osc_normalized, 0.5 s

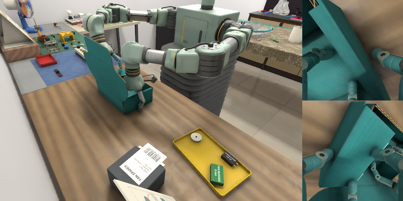R 545 -117 90, -2 42 -91, -5 91 42, 74, tips 0 -45 147, 39 23 146, -39 22 147. L 532 69 17, 0 -2 -100, -4 100 -2, 74, tips 0 45 147, 39 -23 146, -39 -23 146. Base. Camera 874 622 512, -50 -63 -60, -79 62 1

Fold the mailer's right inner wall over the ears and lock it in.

[0.009, 0.053, -0.182, -0.517, -0.024, -0.003, 0.25, 0.000, 0.000, 0.000, -0.086, -0.056, -0.083, 0.085, -0.048, -0.086, 0.000, 0.002, 0.000, 0.000, 0.000, 0.000, -0.17, 0.000, 0.000, 0.000, 0.000, 0.000, 0.000, 0.000, 0.000, 0.000, 0.000, 0.000, 0.000]
